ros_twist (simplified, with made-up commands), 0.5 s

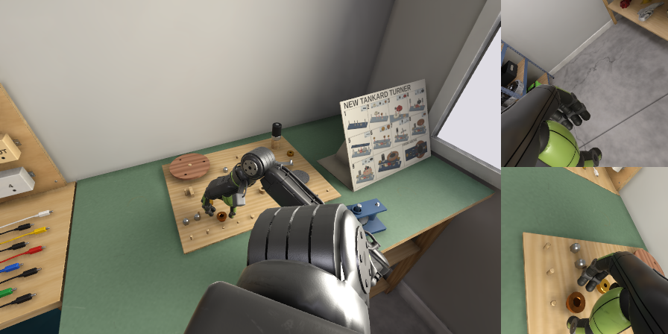R 286 -480 40, -1 -1 -100, 100 10 -1, 43, tips 15 18 125, 24 75 125, 6 75 125, -10 40 66, -21 39 60. L 222 533 284, 1 1 -100, -71 -71 -1, 41, tips 15 -19 124, 21 -75 125, 4 -75 125, -13 -75 121, -28 -76 109. Base. Head -70 40. Camera 48 -79 596, 26 -72 -64, -94 -34 0

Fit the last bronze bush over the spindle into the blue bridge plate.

right_twist: {linear: {x: 0.000, y: 0.000, z: -0.017}, angular: {x: 0.00, y: 0.00, z: 0.00}}
right_gripper: {position: 0.039}
right_thumb: {thumb_x: 0.001, thumb_y: 0.004, thumb_z: -0.001}
right_index: {index_x: 0.000, index_y: -0.003, index_z: 0.000}
right_middle: {middle_x: 0.000, middle_y: -0.002, middle_z: -0.001}
right_ring: {ring_x: 0.000, ring_y: 0.000, ring_z: 0.000}
right_little: {little_x: 0.000, little_y: 0.000, little_z: 0.000}
left_twist: {linear: {x: 0.000, y: 0.000, z: 0.000}, angular: {x: 0.00, y: 0.00, z: 0.00}}
left_gripper: {position: 0.040}
left_thumb: {thumb_x: 0.000, thumb_y: 0.000, thumb_z: 0.000}
left_index: {index_x: 0.000, index_y: 0.000, index_z: 0.000}
left_middle: {middle_x: 0.000, middle_y: 0.000, middle_z: 0.000}
left_ring: {ring_x: 0.000, ring_y: 0.000, ring_z: 0.000}
left_little: {little_x: 0.000, little_y: 0.000, little_z: 0.000}
cmd_vel: {linear: {x: 0.000, y: 0.000}, angular: {z: 0.000}}
head: {pan: 0.00, tilt: 0.00}
